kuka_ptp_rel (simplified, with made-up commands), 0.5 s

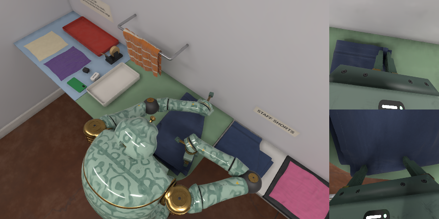R joints 104 44 -98 137 -129 102 -44, 367 -148 19, -1 0 -100, 96 28 -1, 100. L joints 93 -11 -80 51 69 -100 86, 696 -48 43, 56 15 -81, -4 -98 -22, 9. Torso joints 193. Base. Camera 18 -254 1129, 40 32 -86, 62 -79 -1

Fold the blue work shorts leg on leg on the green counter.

R: PTP_REL {A1 0.44, A2 2.63, A3 -0.29, A4 0.09, A5 0.53, A6 -0.49, A7 -2.41}
L: PTP_REL {A1 0.23, A2 -1.73, A3 -0.91, A4 -2.01, A5 -0.69, A6 -1.16, A7 -0.34}
L: GRIP(0.0)
